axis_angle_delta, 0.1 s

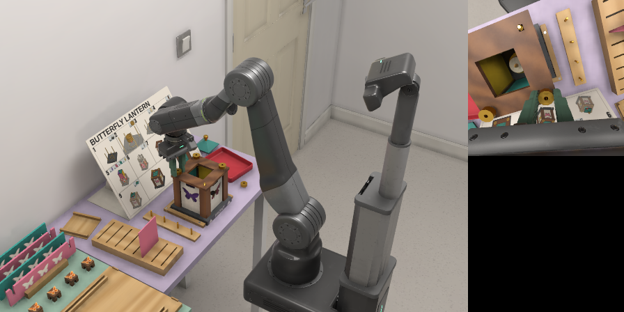R 525 -62 164, 0 0 -100, 25 97 0, 24. Base. Camera -444 1200 1378, 42 -69 -59, -85 -52 1

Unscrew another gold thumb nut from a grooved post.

position: 0.0 0.0 0.0; rotation: 0.00 0.92 0.39 0.1; gripper: 3.9
base: 0.0 0.0 0.0
